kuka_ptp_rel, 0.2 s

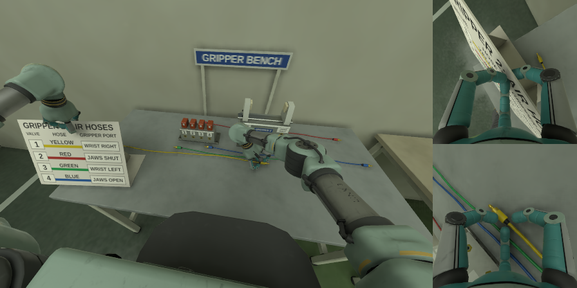R joints 72 1 -99 49 103 -122 5, 582 -146 10, 0 -57 -82, 1 82 -57, 24, tips 0 -21 132, 19 11 133, -15 9 131. L joints 88 75 -80 80 99 -117 -139, 459 681 241, 6 47 -88, 100 -2 6, 3, tips 0 17 134, 5 -2 131, -6 -3 131. Torso joints 410. Base. Camera 104 16 626, 68 10 -73, 15 -99 0

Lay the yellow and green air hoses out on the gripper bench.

R: PTP_REL {A1 -0.07, A2 -0.15, A3 0.09, A4 -0.50, A5 -0.17, A6 0.21, A7 -0.26}
R: GRIP(28.5)
R: SET_middle({middle_x -2.3, middle_y 0.9, middle_z 1.0})
L: PTP_REL {A1 0.00, A2 -0.05, A3 -0.01, A4 -0.06, A5 -0.01, A6 -0.01, A7 -0.01}
L: GRIP(0.0)
